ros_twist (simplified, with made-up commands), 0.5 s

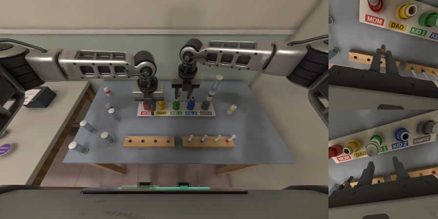R 465 -85 150, 0 0 -100, -1 -100 0, 46. L 404 57 142, 0 0 -100, 0 -100 0, 13. Base. Head 0 54. Camera 113 0 535, 58 0 -81, 0 -100 0

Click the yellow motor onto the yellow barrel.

right_twist: {linear: {x: -0.075, y: -0.221, z: -0.017}, angular: {x: 0.00, y: 0.00, z: 0.00}}
right_gripper: {position: 0.046}
left_twist: {linear: {x: 0.169, y: -0.068, z: 0.057}, angular: {x: 0.00, y: 0.00, z: 0.00}}
left_gripper: {position: 0.009}
cmd_vel: {linear: {x: 0.000, y: 0.000}, angular: {z: 0.000}}
head: {pan: 0.00, tilt: 0.00}
